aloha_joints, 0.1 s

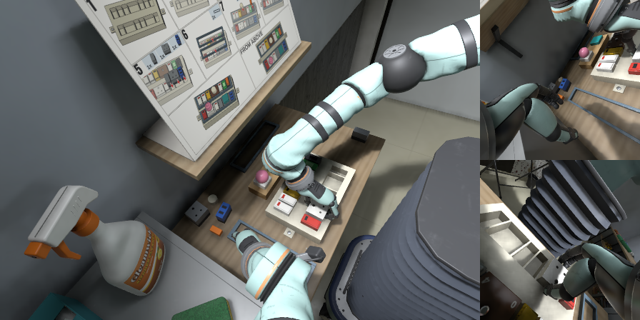R joints 72 -5 -81 44 139 -108 -87, 343 92 47, 0 1 -100, -100 -1 0, 38, tips 13 13 104, 19 64 105, 3 64 105. L joints 52 87 -80 124 42 -40 73, 403 294 121, 0 0 -100, -94 34 0, 50, tips 13 -8 104, 17 -71 106, 4 -71 105. Torso joints 291. Base. Camera 269 409 671, 43 -44 -79, -82 -56 -14
[0.902, 1.512, -1.401, 2.173, 0.731, -0.690, 1.276, 0.62, 0.013, -0.008, 0.104, 0.017, -0.071, 0.106, 0.004, -0.071, 0.105, 1.261, -0.080, -1.418, 0.770, 2.418, -1.882, -1.521, 0.47, 0.013, 0.013, 0.104, 0.019, 0.064, 0.105, 0.003, 0.064, 0.105, 0.291, 0.000, 0.000, 0.000]

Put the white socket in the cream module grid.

[0.904, 1.514, -1.401, 2.173, 0.735, -0.688, 1.273, 0.62, 0.013, -0.008, 0.104, 0.017, -0.070, 0.106, 0.004, -0.071, 0.105, 1.259, -0.084, -1.417, 0.761, 2.415, -1.884, -1.523, 0.29, 0.017, 0.056, 0.086, 0.017, 0.035, 0.095, 0.004, 0.048, 0.100, 0.290, 0.000, 0.000, 0.000]
